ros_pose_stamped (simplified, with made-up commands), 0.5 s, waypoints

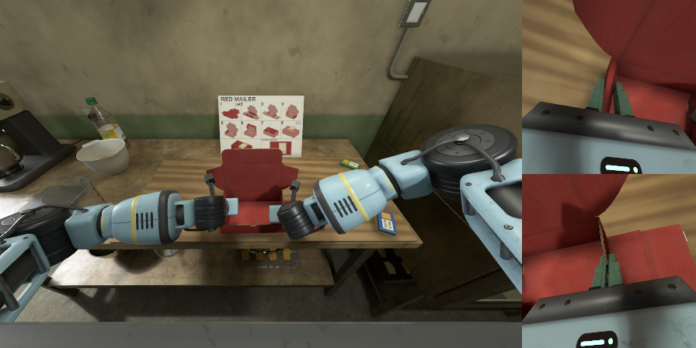R 502 -78 917, 68 2 -73, 3 -100 0, 3. L 509 127 938, 68 4 -73, 6 -100 0, 18. Base. Head 0 42. Camera 122 0 1429, 74 0 -67, 0 -100 0
right_pose: {position: {x: 0.5024, y: -0.0782, z: 0.9172}, orientation: {x: -0.929, y: -0.015, z: -0.368, w: 0.005}}
right_gripper: {position: 0.0026}
left_pose: {position: {x: 0.5088, y: 0.1272, z: 0.9381}, orientation: {x: -0.930, y: -0.026, z: -0.366, w: 0.009}}
left_gripper: {position: 0.0179}
base: {forward: 0.0000, left: 0.0000, turn_left: 0.000}
head: {pan: 0.000, tilt: 0.734}

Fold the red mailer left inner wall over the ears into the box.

right_pose: {position: {x: 0.5003, y: -0.0777, z: 0.9093}, orientation: {x: -0.927, y: -0.018, z: -0.374, w: 0.005}}
right_gripper: {position: 0.0015}
left_pose: {position: {x: 0.5108, y: 0.1472, z: 0.9261}, orientation: {x: -0.932, y: -0.020, z: -0.361, w: 0.030}}
left_gripper: {position: 0.0204}
base: {forward: 0.0001, left: -0.0001, turn_left: 0.000}
